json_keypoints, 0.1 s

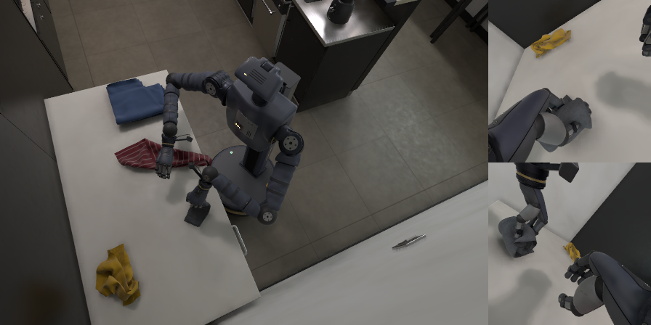R 486 -157 874, 40 31 -86, 69 52 51, 30, tips 15 24 124, 21 69 125, 4 69 125, -13 70 122, -28 72 109. L 475 33 851, -12 -1 -99, -99 -7 12, 6, tips 19 -41 122, 18 -63 126, 5 -60 125, -13 -56 122, -28 -56 110. Base. Camera 740 382 2252, -38 -20 -90, -67 74 11
{"right": {"points": [438.0, -193.9, 977.8, 469.2, -170.3, 861.6, 503.4, -144.3, 886.8], "thumb": [15.1, 24.4, 124.1], "index": [20.8, 68.9, 125.2], "middle": [4.1, 69.4, 124.8], "ring": [-12.5, 70.4, 121.9], "little": [-28.0, 72.2, 109.3]}, "left": {"points": [488.7, 34.0, 970.4, 462.0, 32.0, 852.7, 487.5, 33.7, 849.7], "thumb": [19.2, -40.8, 122.5], "index": [18.0, -62.6, 125.8], "middle": [4.6, -60.4, 125.4], "ring": [-12.6, -55.8, 122.3], "little": [-27.8, -56.5, 109.6]}, "base": [0.0, 0.0, 0.000]}

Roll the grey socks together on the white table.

{"right": {"points": [437.9, -194.0, 977.9, 469.0, -170.3, 861.7, 503.3, -144.3, 886.9], "thumb": [14.7, 24.8, 124.3], "index": [20.8, 69.1, 125.2], "middle": [4.1, 69.3, 124.8], "ring": [-12.5, 70.3, 121.9], "little": [-27.9, 72.0, 109.3]}, "left": {"points": [512.1, 37.2, 965.5, 472.0, 33.7, 852.1, 491.2, 35.5, 846.9], "thumb": [21.2, -76.5, 100.6], "index": [19.8, -35.8, 114.0], "middle": [4.7, -47.4, 119.6], "ring": [-12.3, -54.5, 121.8], "little": [-27.8, -56.0, 109.6]}, "base": [-0.2, 0.0, -0.001]}
